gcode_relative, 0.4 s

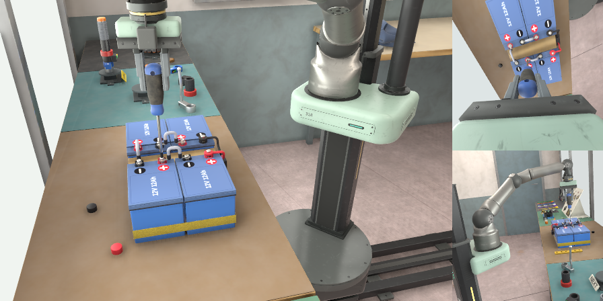R 626 -140 1047, 1 0 -100, -61 80 0, 31. Camera 1133 392 1312, -70 -51 -50, -58 81 -1

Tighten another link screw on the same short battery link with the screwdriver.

G91 G1 X0.4 Y1.1 Z-0.1 A-0.1 B0.4 C-25.3 S1.0
